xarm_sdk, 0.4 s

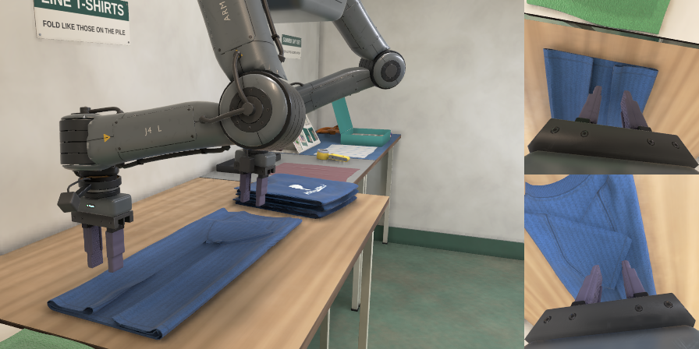R 153 -202 104, 7 -1 -100, -99 14 -7, 37. L 219 256 94, 0 1 -100, 100 0 0, 36. Base. Camera -361 855 423, 41 -89 -21, -91 -42 0
right.set_servo_cartesian([153.4, -202.3, 104.2, -176.1, 0.1, -97.9])
right.set_gripper_position(331)
left.set_servo_cartesian([219.4, 256.1, 94.1, 180.0, -0.3, 90.3])
left.set_gripper_position(323)
base.move(0.0, 0.0, 0.0)

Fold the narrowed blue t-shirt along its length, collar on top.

right.set_servo_cartesian([153.5, -202.7, 104.3, -176.1, 0.1, -97.9])
left.set_servo_cartesian([219.3, 255.7, 94.0, 180.0, -0.3, 90.3])
base.move(-0.9, -10.8, 4.5)
